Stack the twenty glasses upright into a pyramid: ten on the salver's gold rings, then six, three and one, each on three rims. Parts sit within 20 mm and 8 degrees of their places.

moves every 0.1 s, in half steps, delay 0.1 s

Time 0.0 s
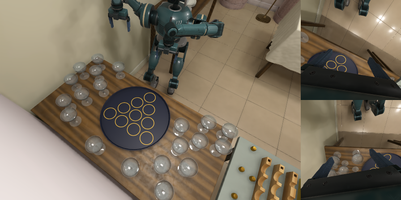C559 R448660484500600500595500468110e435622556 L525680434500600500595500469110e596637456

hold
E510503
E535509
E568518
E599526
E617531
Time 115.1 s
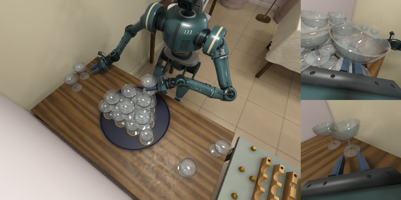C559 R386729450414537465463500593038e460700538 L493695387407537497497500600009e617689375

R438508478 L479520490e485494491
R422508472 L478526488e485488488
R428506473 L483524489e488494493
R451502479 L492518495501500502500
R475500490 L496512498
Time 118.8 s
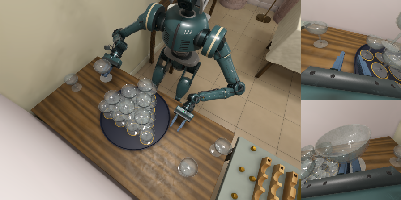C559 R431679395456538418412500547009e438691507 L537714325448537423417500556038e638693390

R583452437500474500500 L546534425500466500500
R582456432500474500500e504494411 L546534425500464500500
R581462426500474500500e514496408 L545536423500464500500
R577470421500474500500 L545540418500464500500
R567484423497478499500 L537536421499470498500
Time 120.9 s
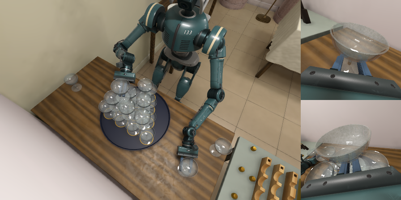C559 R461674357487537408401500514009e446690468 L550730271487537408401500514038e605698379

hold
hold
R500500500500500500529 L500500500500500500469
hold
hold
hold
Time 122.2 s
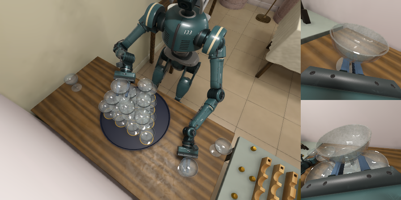C559 R461674357487537408401500514038e445690469 L550730271487537408401500514009e605698379

R486496566500506500500 L484446520500506500500
R465504575500512500500 L472432535500512500500e532494501
R441514574500518500500 L463424546500516500500
R423526569500522500500e487510580 L455420556500520500500
R417538563500524500500e495512580 L453422559500522500500
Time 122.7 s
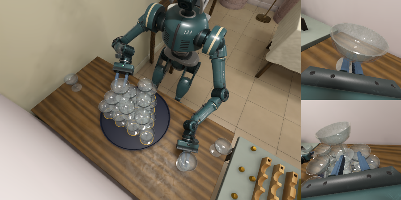C559 R455674374480537409402500522038e440692484 L545716278480537409402500522009e612696378

R419548560500524500500e501512578 L452424562500522500500
R423554557500526500500 L450424563498524501500
R424558556500526500500 L450424563498524501500
R425560556500528500500 L450426566500524500500
R423560557500528500500 L450426566500524500500
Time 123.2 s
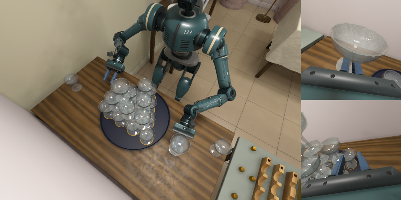C559 R433687390460537416410500543038e440694505 L532695295461537416409500542009e618690376

R424560556500526500500e516508554 L449430569500526500500
R423560555500526500500e519510547 L449430569500526500500
R423560555500526500500e521510539 L449432569500526500500
R423560555500526500500e520510535 L444436572500526500500
R426560555500526500500e520512527 L442444576500526500500
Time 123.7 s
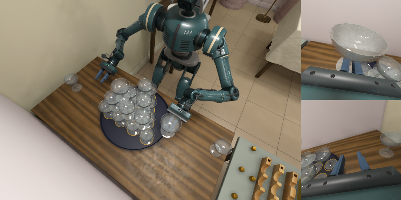C559 R413703406441537428423500564038e445696519 L518676314443537427422500562009e618684372

R425560554500526500500e520514520 L436454578500526500500
R424560552500526500500e520516513 L429466577501526502500
R421560551500524500500e519516504 L423478576501526502500
R418560546500524500500e518518495 L419488577500526500500
R424552533500520500500e511516483 L426498565500522500500
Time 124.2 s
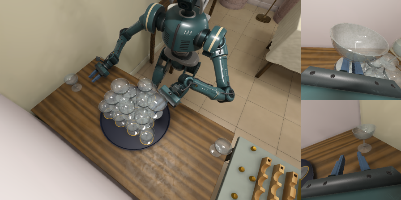C559 R392720420426537444440500580038e450700524 L501666334427537443439500579009e607681368

R433538515500514500500e502512475 L435510547500516500500
R451522501500508500500e497508473 L453514526
R472510494 L473512510500504500500
R488504493 L489510502
R496500498
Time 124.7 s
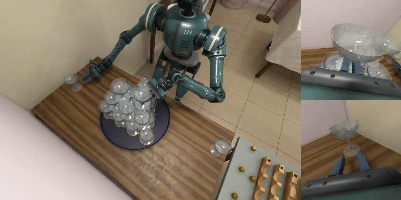C559 R377729424420537453449500586038e451702519 L485667345420538453449500586009e596682368

hold
hold
hold
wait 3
R472506482 L487508499
R442510466 L475518498499500503500
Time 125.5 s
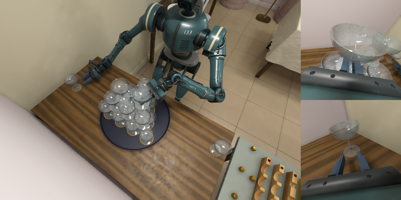C559 R376729424420537453449500586038e451702518 L485668345420538453449500586009e596683368

R427510457 L472524497
R433506460 L480522499
R454500473 L490516499
R476500485 L496512501
R490500495
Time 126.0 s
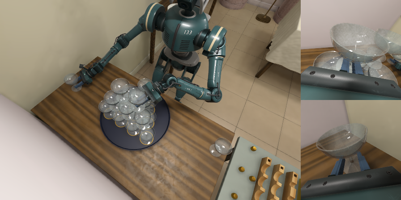C559 R361731415420537453449500586038e445700503 L480673345420537453449500586009e592685370

hold
hold
hold
R500500500500502500469 L500500500500500500529
hold
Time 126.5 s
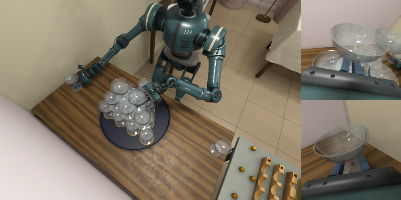C559 R360731414420537453449500586037e445700502 L480674345420536453449500586009e592685370

R500500500500500500500
hold
hold
hold
R502494499 L508500505
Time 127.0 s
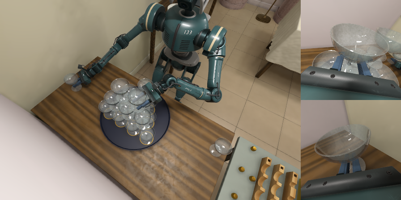C559 R360731414420537453449500586009e445700502 L480674345420536453449500586038e592685370

R504482499500500500497 L520496513
R514464496500496500497 L540492517499498498500
R532450491500490500497 L559492521499494498500e543508503
R555444486500484500497 L577496512502488499500e555512507
R576440481500478500500 L589504497502480499500
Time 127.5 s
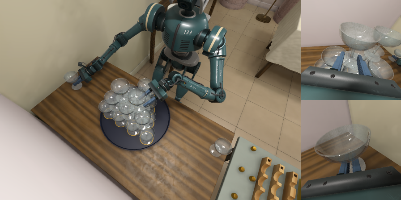C559 R365723413422537449445500584009e443697505 L490672349421537450447500585038e598686370

R588438478500474500500e489476545 L596514486500474500500
R593440475500472500500e490474540 L597524480500470500500
R596442476500470500500e489472534 L595534477500468500500
R596444476500470500500e485468529 L593540475500466500500
R596446476500472500500 L592546476500466500500
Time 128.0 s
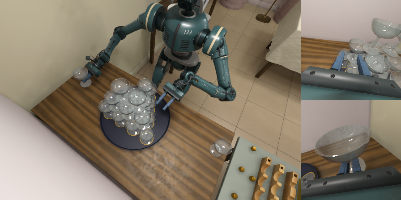C559 R388707407437537432427500568009e440691516 L515678344436537432427500568038e616689375

R596444476500472500500 L589548475500468500500
R597444477500470500500 L587550477500468500500
R597444477500470500500 L587548479500468500500
R597444477500472500500 L588550478500468500500
R597446477500472500500e490486488 L586552478500470500500
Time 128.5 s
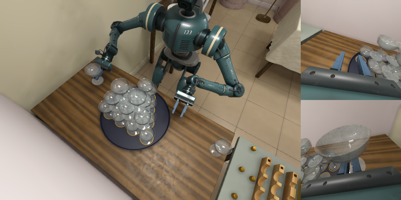C559 R414692400457537418412500547009e436682520 L539691338459537416410500544038e633690383

R598446479500470500500e491490482 L587554479502470499500
R598446479500470500500 L587552479502468499500
R598446479500470500500 L587552479499468498500
R600448478500470500500 L587552479499470498500
R600452478500470500500 L588552481500472500500e532490527
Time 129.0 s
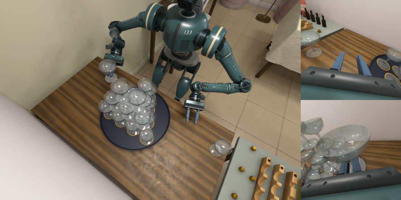C559 R441677394480538409402500521009e433679514 L562705332485537408401500517038e645688391

R601456475500470500500 L587552479500472500500
R604460468500470500500 L587552479500472500500
R602468462500472500500 L584552479500474500500
R601476458500474500500e513518410 L583552474500476500500
R602484455500474500500e521520408 L581554471500476500500
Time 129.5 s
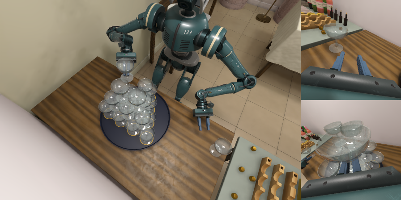C559 R468667386505538407400500495009e431679497 L586719327508537407400500492038e652685397

R589494454500478500500 L569546467500480500500
R566506455500482500500 L550534463502486499500
R539510465497488499500 L530520466502492499500
R516512477 L514510477
R502508489 L505504490
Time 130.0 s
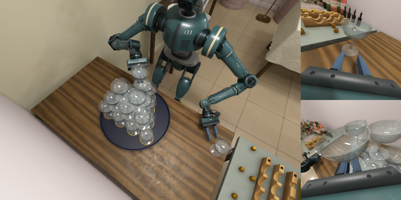C559 R486667375520537409402500478009e437683478 L600729318520537409402500478038e653684398

hold
L500500500
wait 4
L498500501
hold
hold
